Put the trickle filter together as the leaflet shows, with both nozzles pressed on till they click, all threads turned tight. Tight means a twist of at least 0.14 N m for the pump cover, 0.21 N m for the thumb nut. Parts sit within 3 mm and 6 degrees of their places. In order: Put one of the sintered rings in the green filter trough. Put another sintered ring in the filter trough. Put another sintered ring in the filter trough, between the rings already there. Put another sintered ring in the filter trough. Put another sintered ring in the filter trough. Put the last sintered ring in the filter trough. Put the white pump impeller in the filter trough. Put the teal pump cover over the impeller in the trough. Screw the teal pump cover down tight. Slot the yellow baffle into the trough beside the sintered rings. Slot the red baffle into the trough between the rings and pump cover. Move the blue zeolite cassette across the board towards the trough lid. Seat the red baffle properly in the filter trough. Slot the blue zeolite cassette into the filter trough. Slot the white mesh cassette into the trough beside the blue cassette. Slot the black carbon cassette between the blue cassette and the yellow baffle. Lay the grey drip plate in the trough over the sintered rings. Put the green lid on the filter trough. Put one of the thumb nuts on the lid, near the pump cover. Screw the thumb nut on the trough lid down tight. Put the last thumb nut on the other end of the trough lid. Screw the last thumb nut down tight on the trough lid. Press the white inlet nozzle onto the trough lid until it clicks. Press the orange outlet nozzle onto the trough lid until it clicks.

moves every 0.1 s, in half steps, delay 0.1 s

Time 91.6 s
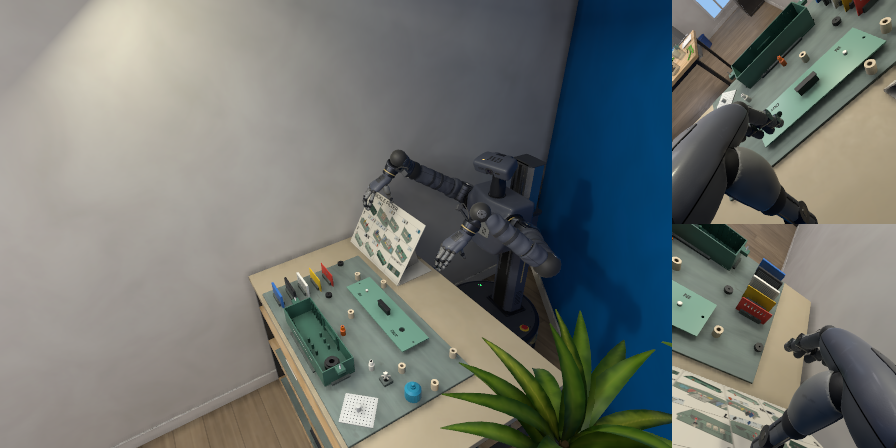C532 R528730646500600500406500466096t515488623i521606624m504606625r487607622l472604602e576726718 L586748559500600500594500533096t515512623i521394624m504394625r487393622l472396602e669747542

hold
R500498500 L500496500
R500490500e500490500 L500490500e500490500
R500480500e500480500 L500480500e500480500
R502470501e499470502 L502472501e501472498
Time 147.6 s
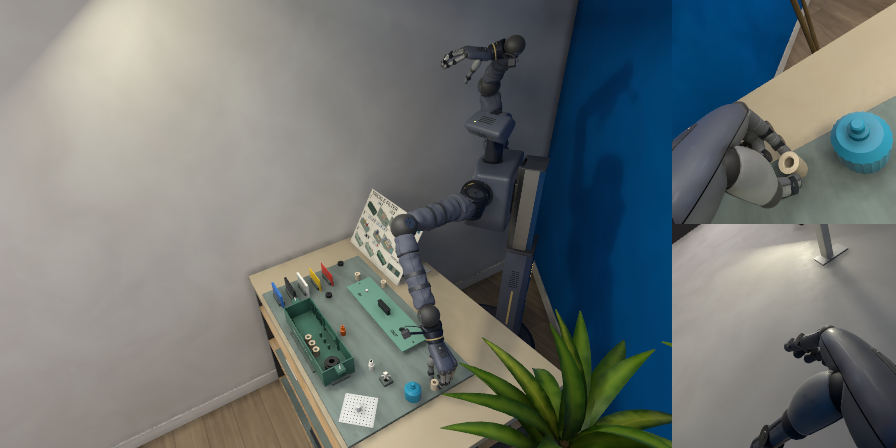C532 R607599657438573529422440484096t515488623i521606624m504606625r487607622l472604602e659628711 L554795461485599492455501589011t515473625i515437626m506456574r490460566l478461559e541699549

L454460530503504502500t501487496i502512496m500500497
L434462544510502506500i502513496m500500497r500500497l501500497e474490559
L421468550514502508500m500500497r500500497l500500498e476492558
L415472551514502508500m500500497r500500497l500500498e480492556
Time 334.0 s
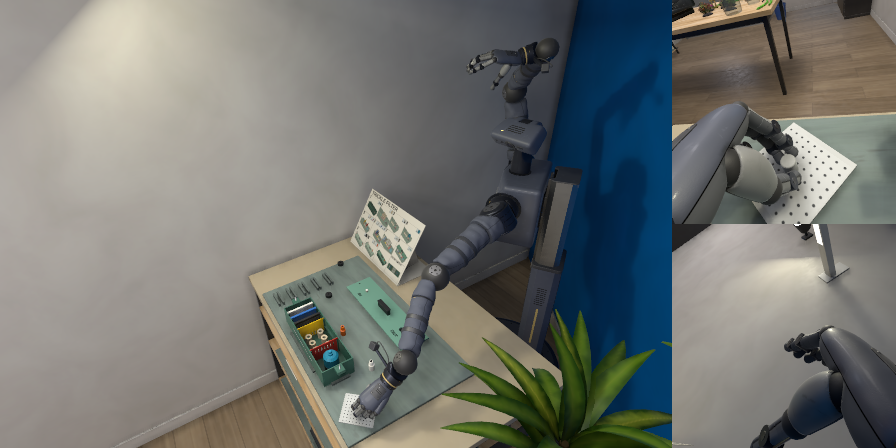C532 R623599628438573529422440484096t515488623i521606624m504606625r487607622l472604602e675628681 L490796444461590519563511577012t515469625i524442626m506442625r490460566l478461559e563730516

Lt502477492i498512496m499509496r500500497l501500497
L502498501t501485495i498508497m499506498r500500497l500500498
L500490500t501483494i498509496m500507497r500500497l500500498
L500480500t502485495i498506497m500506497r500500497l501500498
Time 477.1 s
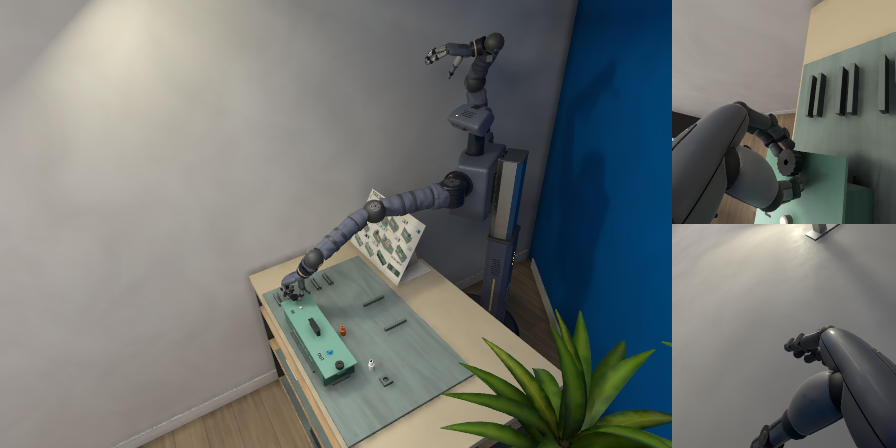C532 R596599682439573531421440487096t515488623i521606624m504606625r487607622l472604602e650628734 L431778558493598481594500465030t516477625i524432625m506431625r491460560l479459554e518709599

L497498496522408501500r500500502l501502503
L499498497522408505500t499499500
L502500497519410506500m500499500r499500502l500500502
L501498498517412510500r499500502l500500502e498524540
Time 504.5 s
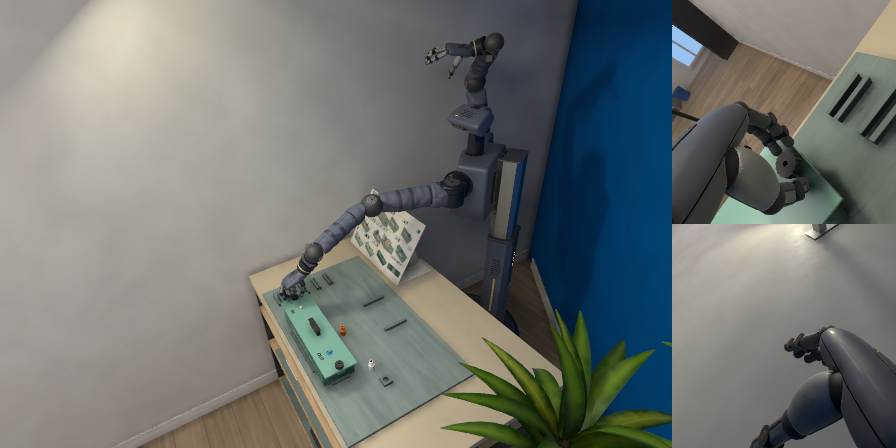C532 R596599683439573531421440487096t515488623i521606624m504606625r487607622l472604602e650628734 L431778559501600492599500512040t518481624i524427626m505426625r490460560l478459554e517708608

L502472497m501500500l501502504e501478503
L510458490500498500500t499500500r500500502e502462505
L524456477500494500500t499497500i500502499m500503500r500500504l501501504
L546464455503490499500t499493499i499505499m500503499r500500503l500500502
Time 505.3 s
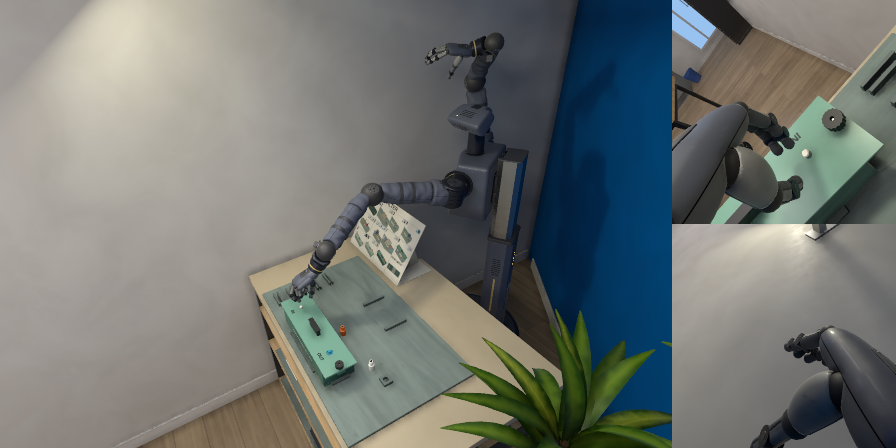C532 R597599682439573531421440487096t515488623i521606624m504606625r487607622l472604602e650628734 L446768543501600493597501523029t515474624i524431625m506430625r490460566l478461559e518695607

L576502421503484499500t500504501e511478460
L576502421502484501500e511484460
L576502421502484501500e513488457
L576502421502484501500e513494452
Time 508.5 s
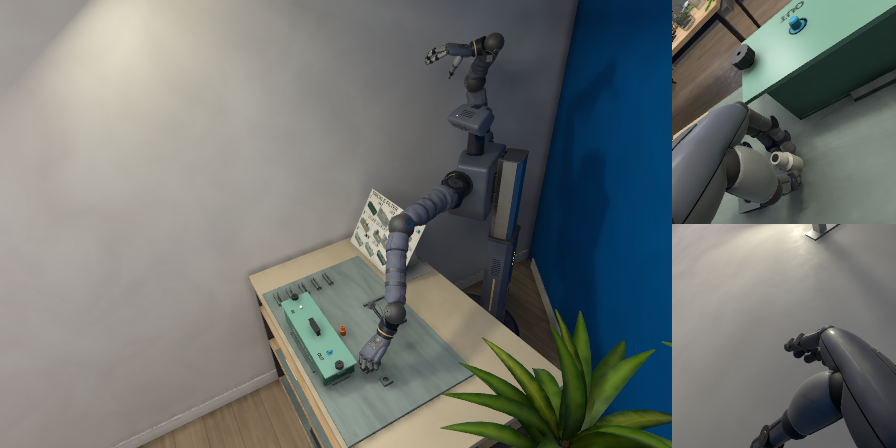C532 R596599683439573531421440487096t515488623i521606624m504606625r487607622l472604602e650628734 L503797483500600500580500559016t515469625i523437625m506439626r490460566l478461559e540705559

Li500505500
Lt500494498i500501499m500504498
Lt502483495i499504498m500509497r500499498l501500498
Lt502482495i499505498r500500497
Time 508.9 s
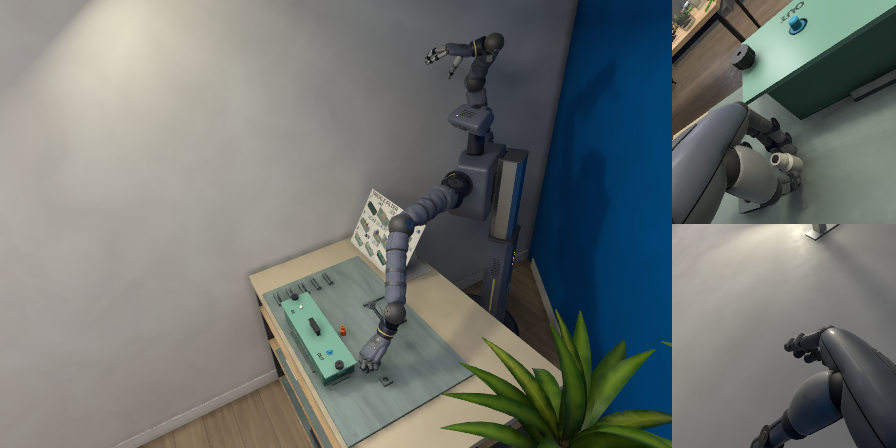C532 R596599682439573531421440487096t515488623i521606624m504606625r487607622l472604602e650628734 L502797483500600500580500559014t515468624i524438625m506439625r490460565l478461559e540705559

L500500500t502482494i499507498m500509497r500500497l501500497
Lt501482494i499509497r500500497
Lm499510496r500500497l501500498
Lr500500497l500500498
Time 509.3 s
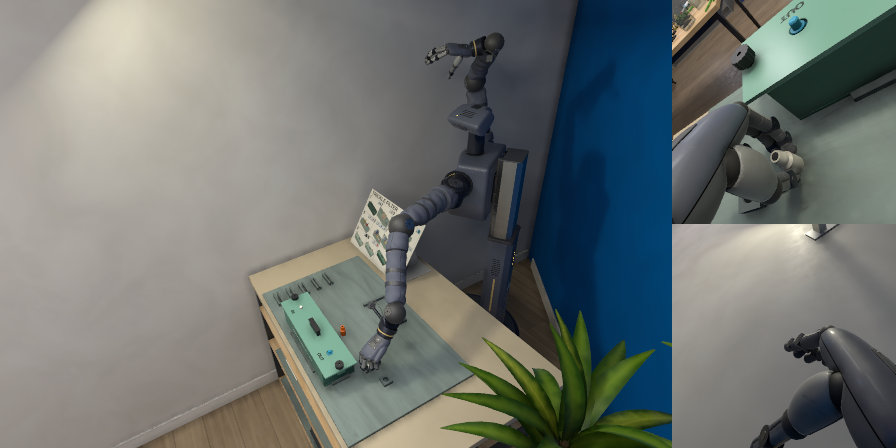C532 R597599683439573531421440487096t515488623i521606624m504606625r487607622l472604602e650628734 L502797483500600500580500559013t516467624i524439625m506440625r490460561l479461556e540705559

Lr500500497l500500498
L500488500
L499466502r500499498l500499498
L491440511
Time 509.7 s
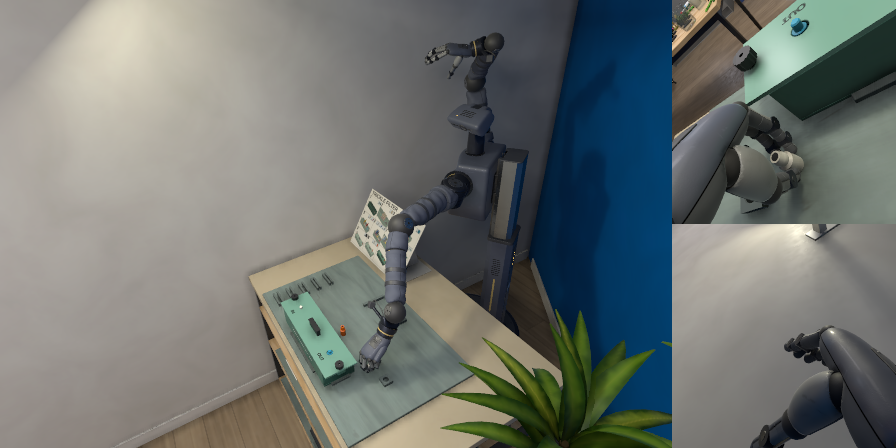C532 R596599682439573531421440487096t515488623i521606624m504606625r487607622l472604602e650628734 L502795483500600500580500559012t516467624i524439625m506440625r490460559l479460554e540704559

L476420526
L456420542t502481493i498509497r500499499l500499498e460456560
L441434557t502479492i498510497m500511495e461458565
L431454567t502476491i498512496m500512494r499499499l500499499e462470568
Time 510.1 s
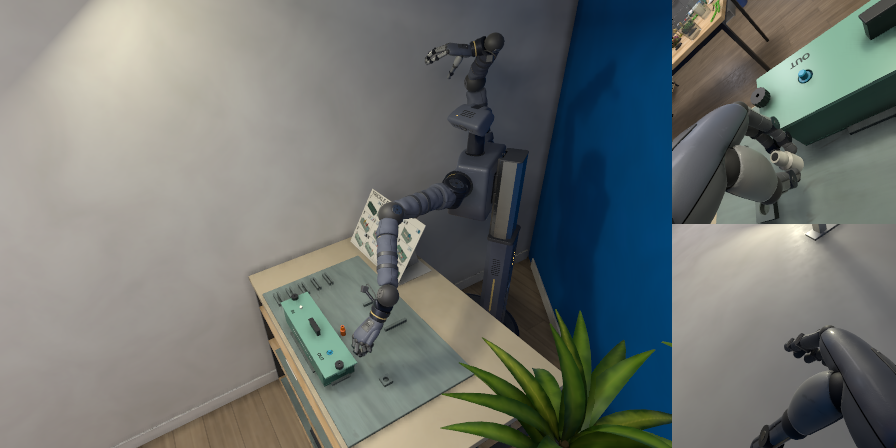C532 R597599683439573531421440487096t515488623i521606624m504606625r487607622l472604602e650628734 L494778492500600500580500559012t516466624i524438625m506440625r490459557l478459551e530695572

L423472572t502477491r499499499e467478568
L422482575e470486566
L421482577r500499499e474490568
L421484577500498500500e476496567
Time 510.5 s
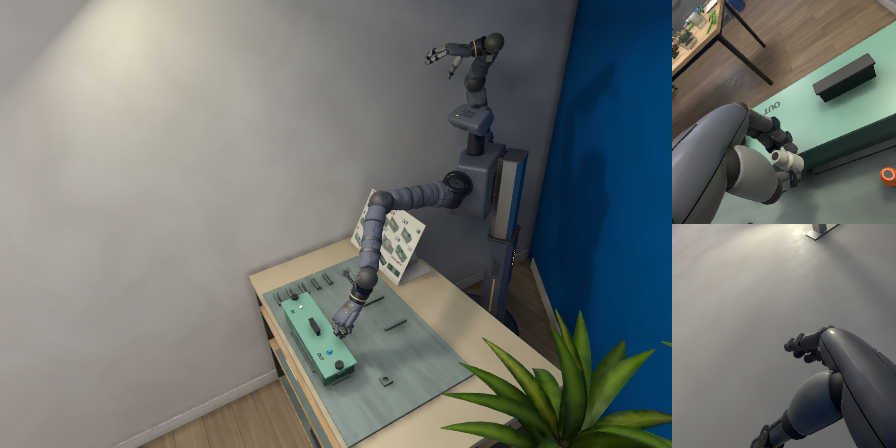C532 R596599682439573531421440487096t515488623i521606624m504606625r487607622l472604602e650628734 L477773507500600500580500559012t516466624i525439625m506440625r490458556l478458551e524692586

L421484577e479502566
L422482575e482506561
L422484575e484514557
L422484575500500500500e484522553
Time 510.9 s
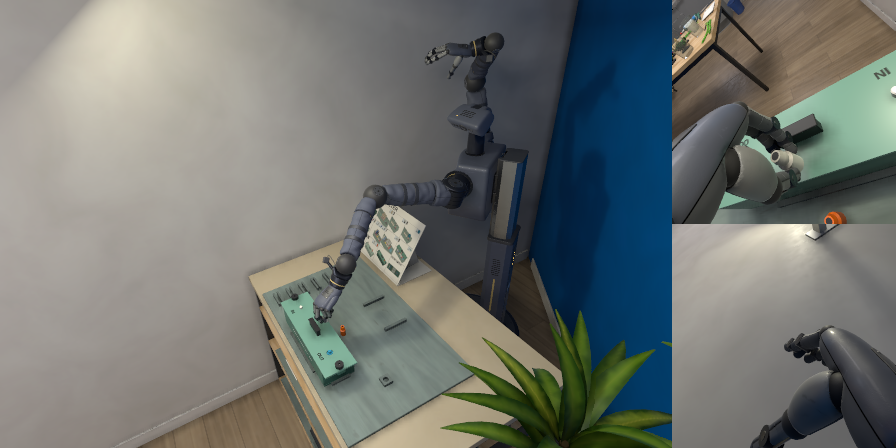C532 R596599683439573531421440487096t515488623i521606624m504606625r487607622l472604602e650628734 L463770522500600500580500560012t516466624i525439625m506440625r490457556l478458551e520692596

L421484577e488524551
L422488575e491528541
L426494571e492534530
L440504558e494538519
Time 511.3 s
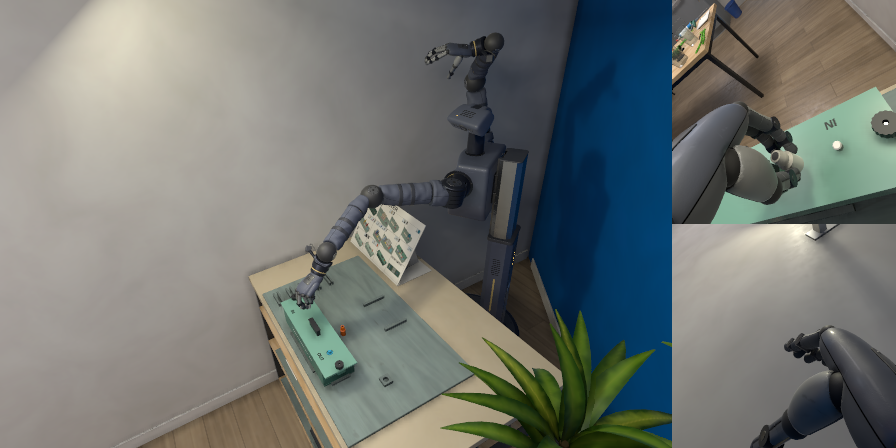C532 R596599683439573531421440487096t515488623i521606624m504606625r487607622l472604602e650628734 L446767538500600500580500560012t516466624i525439625m506440625r490457556l478458551e517697607

L461516538e499532511
L479518518e500520500
L492510507
hold
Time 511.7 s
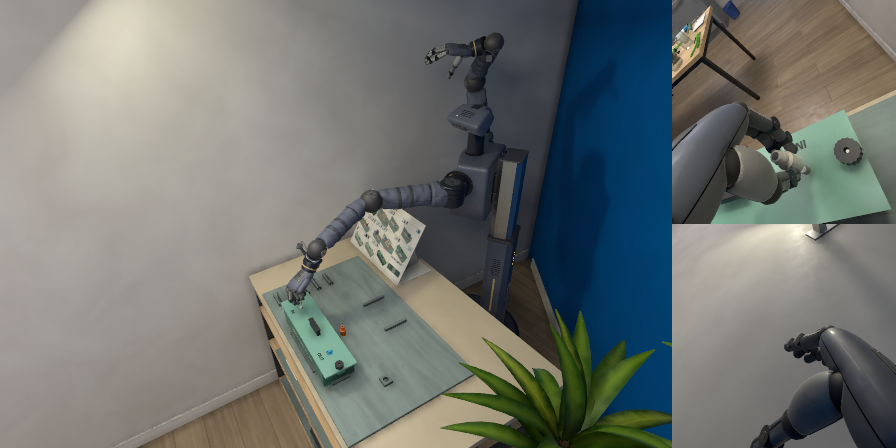C532 R596599682439573531421440487096t515488623i521606624m504606625r487607622l472604602e650628734 L438770545500600500580500560012t516466624i525439625m506440625r490457556l478458551e517704609

hold
hold
L500498500500498500500
L501500498
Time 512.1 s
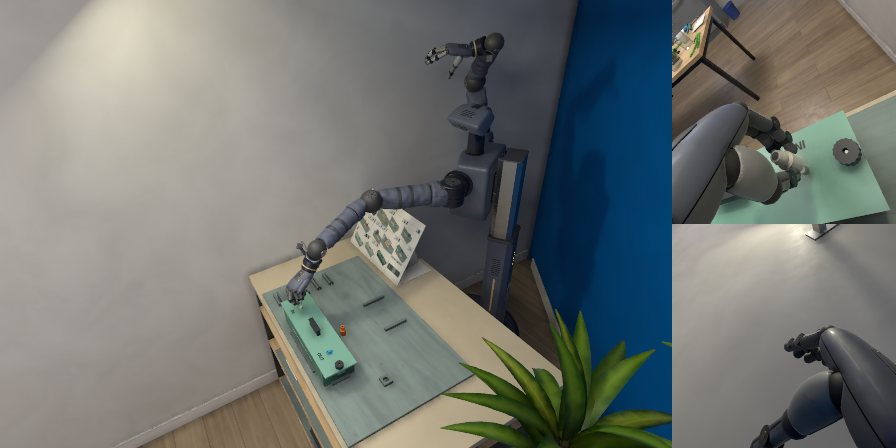C532 R596599683439573531421440487096t515488623i521606624m504606625r487607622l472604602e650628734 L438770545500600500579500561012t516466624i525439625m506440625r490457556l478458551e517704609

L504504500496500503500
L507508499494500503500
L505512503
L502516501
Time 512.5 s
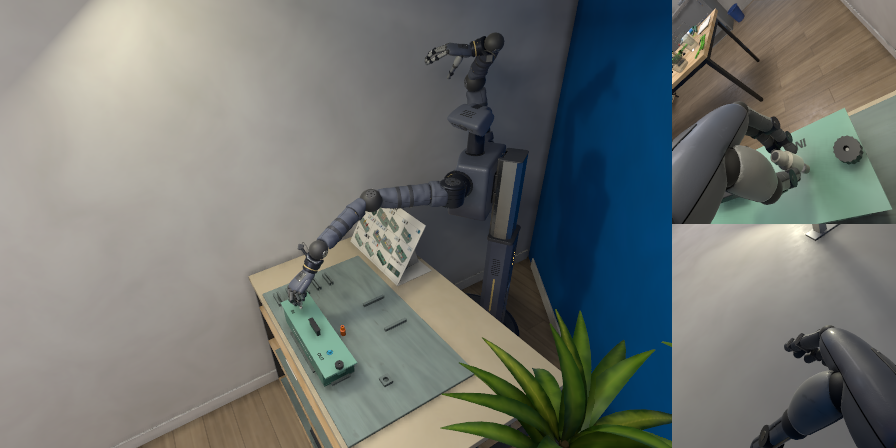C532 R596599682439573531421440487096t515488623i521606624m504606625r487607622l472604602e650628734 L439771545499600497579503561012t516466624i525439625m506440625r490457556l478458551e517704611

L500516500
L501512498
L501508498
L500506500
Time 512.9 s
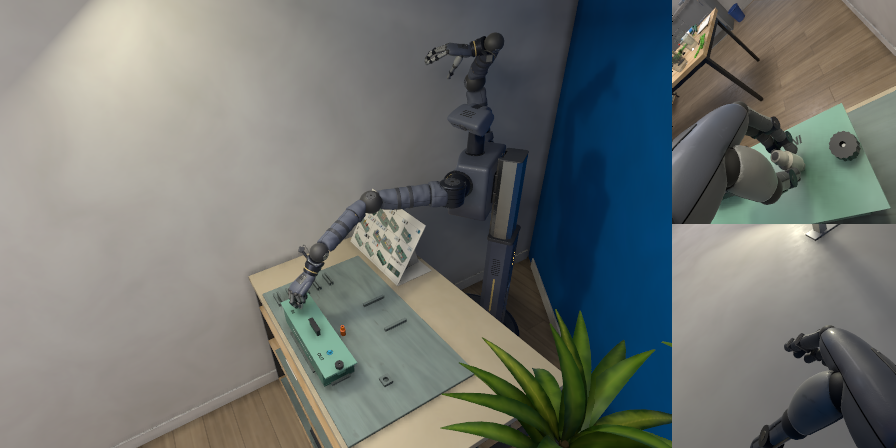C532 R596599682439573531421440487096t515488623i521606624m504606625r487607622l472604602e650628734 L439775545499600497579502561012t516466624i525439625m506440625r490457556l478458551e516706611

L500508500
L500510500
Li497513495m499513493
L500508500500500500500
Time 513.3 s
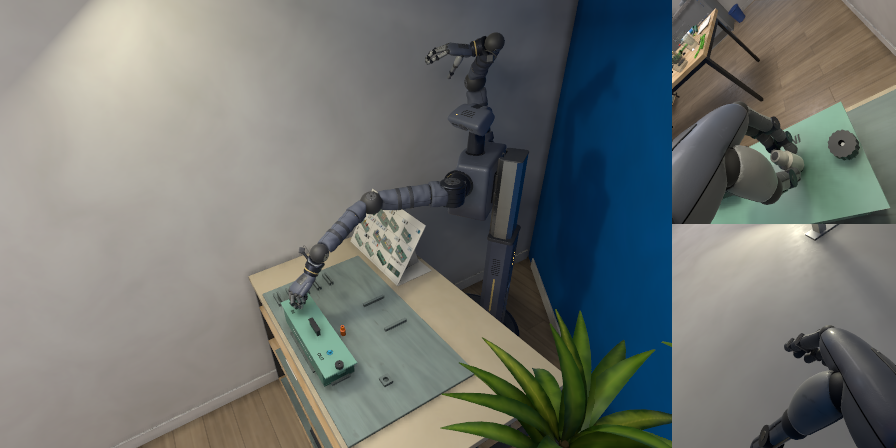C532 R597599683439573531421440487096t515488623i521606624m504606625r487607622l472604602e650628734 L439775545499600497579503561012t516466624i524439625m506440625r490457556l478458551e517707611

hold
hold
L501516498
L501524498
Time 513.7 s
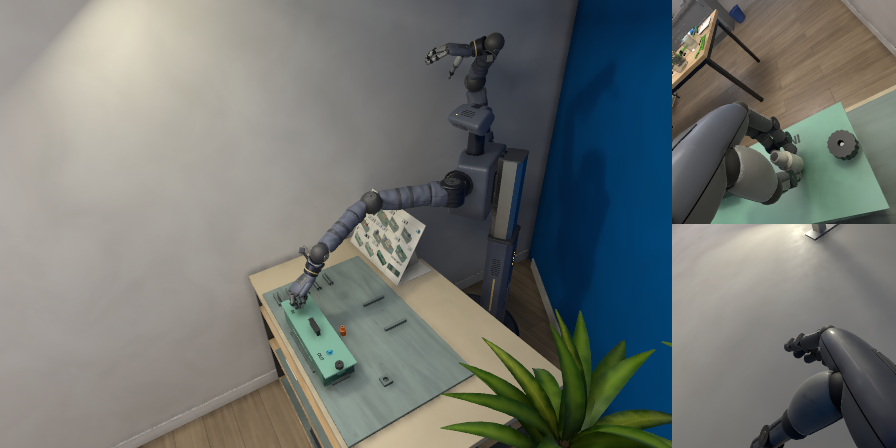C532 R597599683439573531421440487096t515488623i521606624m504606625r487607622l472604602e650628734 L439776545498600497579503561011t516467624i524439625m506441624r490457556l478458551e517708611

L501528498
L501534498
L501536498
L499534497t502476490i498511496m500511495
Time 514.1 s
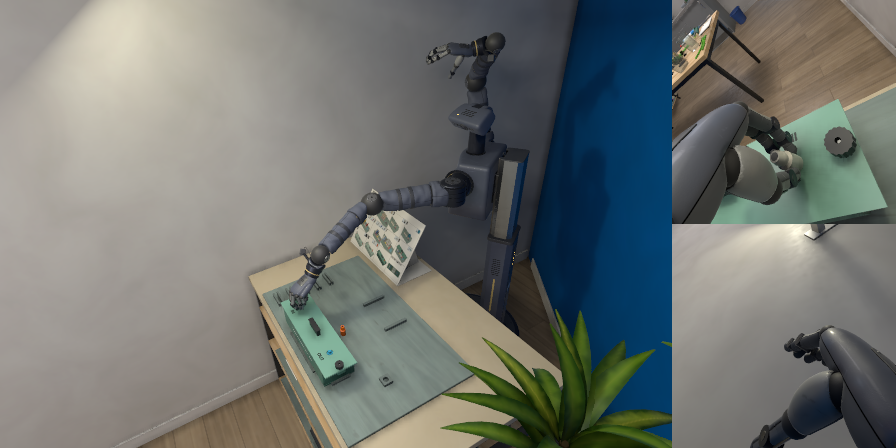C532 R598599683439573531421440487096t515488623i521606624m504606625r487607622l472604602e650628734 L439778545497600496579504561011t516466624i524439625m505441624r490457556l478458551e517709611

L501532498
hold
L499522497
L497510498
